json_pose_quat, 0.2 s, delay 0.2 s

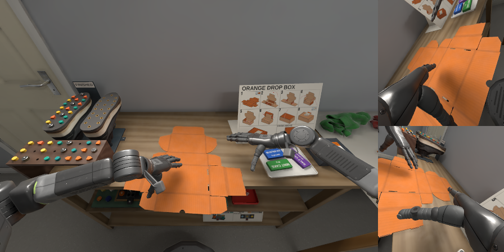R 464 -250 876, -5 25 -97, 64 75 17, 96, tips 99 3 91, 27 145 95, 4 153 102, -18 144 98, -39 125 83. L 355 100 856, -9 4 -99, -80 60 10, 96, tips 18 28 116, 26 -138 103, 4 -153 102, -17 -144 97, -39 -125 83. Base. Head 0 42. Camera 88 -1 1407, 73 0 -69, 0 -100 0
{"right": {"position": [0.464, -0.250, 0.876], "rotation": [0.066, -0.334, -0.934, -0.112], "gripper": 0.096, "thumb": [0.099, 0.003, 0.091], "index": [0.027, 0.145, 0.095], "middle": [0.004, 0.153, 0.102], "ring": [-0.018, 0.144, 0.098], "little": [-0.039, 0.125, 0.083]}, "left": {"position": [0.355, 0.100, 0.856], "rotation": [0.032, 0.447, -0.893, -0.040], "gripper": 0.096, "thumb": [0.018, 0.028, 0.116], "index": [0.026, -0.138, 0.103], "middle": [0.004, -0.153, 0.102], "ring": [-0.017, -0.144, 0.097], "little": [-0.039, -0.125, 0.083]}, "base": [0.000, 0.000, 0.000], "head": [0.002, 0.731]}

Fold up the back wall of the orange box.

{"right": {"position": [0.502, -0.274, 0.860], "rotation": [0.057, -0.175, -0.966, -0.181], "thumb": [0.116, 0.012, 0.064], "ring": [-0.017, 0.144, 0.098]}, "left": {"position": [0.327, 0.057, 0.837], "rotation": [0.011, 0.292, -0.956, -0.035], "thumb": [0.017, 0.032, 0.114], "index": [0.026, -0.144, 0.096], "ring": [-0.017, -0.145, 0.097], "little": [-0.039, -0.124, 0.084]}}
